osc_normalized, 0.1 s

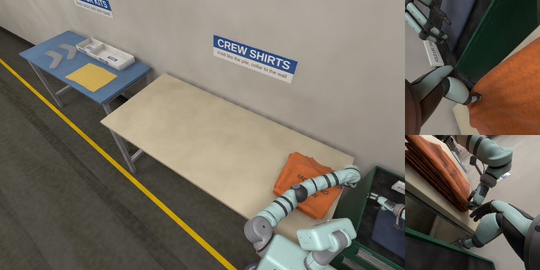R 651 -195 100, 26 30 -92, 30 88 37, 50, tips 12 8 104, 17 71 105, 3 70 105. L 701 -43 70, 30 41 -86, -26 91 34, 0, tips 11 -28 105, 18 -40 105, 4 -42 106. Base. Camera -272 210 1317, 50 39 -77, 58 -81 -3

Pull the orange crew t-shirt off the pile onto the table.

[0.000, 0.000, 0.000, 0.000, 0.000, 0.000, -0.24, 0.000, 0.000, 0.000, 0.000, 0.000, 0.000, 0.000, 0.000, 0.000, -0.002, 0.003, 0.023, -0.013, 0.006, 0.000, 0.99, 0.000, 0.000, 0.000, 0.000, 0.000, 0.000, 0.000, 0.000, 0.000, 0.000, 0.000, 0.000]
